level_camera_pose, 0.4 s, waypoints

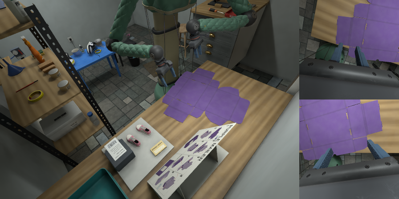R 45 705 758, 34 90 -26, -60 0 -80, 100. L 276 683 981, 25 95 -20, -66 2 -75, 36. Base. Camera 860, -10 76 65, 99 13 0
R511676440534590474440500420100 L569671495525595480434502425036 B500500500

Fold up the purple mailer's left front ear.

L553676505530593478440501420036
